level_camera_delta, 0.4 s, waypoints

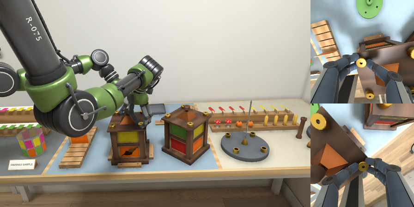R -76 433 757, 4 100 -3, 82 -6 -58, 15, tips 0 -16 145, 12 16 146, -12 16 146. L -188 433 870, -6 100 1, 95 6 -30, 15, tips 0 16 145, 12 -16 146, -12 -16 146. Base. Camera 624, -2 42 91, 100 4 0

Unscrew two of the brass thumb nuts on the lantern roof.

R499499498499434501486t500515493i500489496m500490497 L501500502501434499485t500483493i500512496m500513495 B500500500
